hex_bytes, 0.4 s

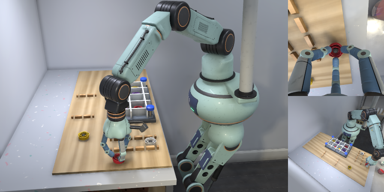R -89 639 818, 0 100 0, -61 0 -79, 28, tips 0 -21 146, 19 10 146, -19 10 146. Base. Camera 685, 0 45 89, 100 0 0

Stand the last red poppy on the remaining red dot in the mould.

6B366B4E87C97FF81CE98800800800800800800800800800800800800
